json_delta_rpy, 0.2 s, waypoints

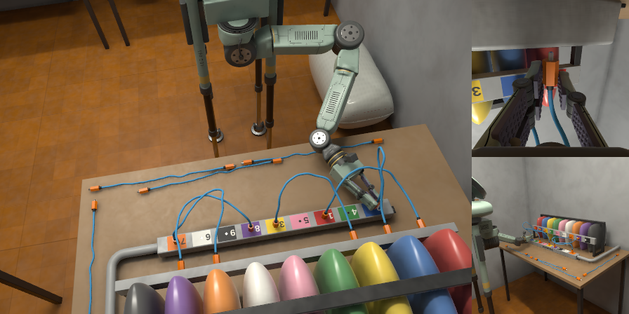R 799 302 83, 91 40 -7, -41 91 -2, 16. Base. Camera 1200 -120 1078, -53 4 -85, 16 99 -5

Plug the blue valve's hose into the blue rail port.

{"arm": {"position": {"x": 0.0, "y": -1.0, "z": -3.1}, "rotation": {"roll": 0.4, "pitch": 0.0, "yaw": 0.0}, "grip": 0.00}}
